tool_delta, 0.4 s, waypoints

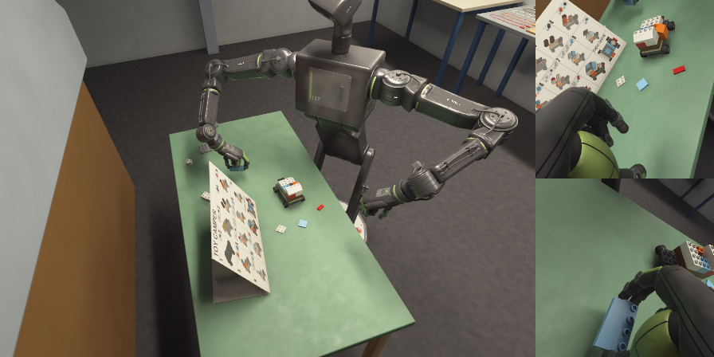R -192 968 1089, -1 100 -1, 100 1 -5, 57, tips 15 12 125, 24 85 125, 7 85 125, -10 41 57, -22 41 52. L 303 832 678, 0 100 1, 91 1 -42, 25, tips 16 -19 124, 15 -74 125, 6 -44 74, -10 -40 66, -22 -39 59. Base. Camera 1773, -3 69 72, 100 5 0

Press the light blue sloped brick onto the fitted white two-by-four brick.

R475607468499500500485t503535492i499481498m499481496r499501499l500501499 L500500500499499500499t500500500i500501500m500500500r500500500l500500500 B500500500
